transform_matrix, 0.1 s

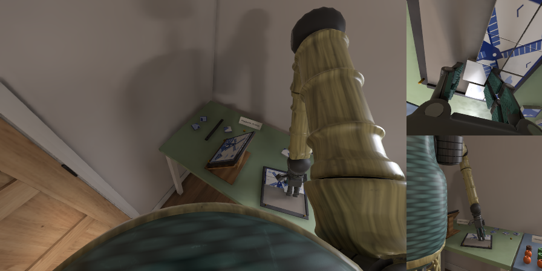R 411 -509 37, -11 -23 -97, 92 -40 -1, 56. Camera 125 -11 883, 63 -8 -77, -12 -99 0
matrix: 0.388 0.915 -0.108 0.411 0.886 -0.403 -0.231 -0.509 -0.255 -0.006 -0.967 0.037; gripper: 0.056

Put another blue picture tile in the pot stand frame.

matrix: 0.386 0.917 -0.100 0.412 0.887 -0.398 -0.235 -0.509 -0.256 0.002 -0.967 0.037; gripper: 0.064
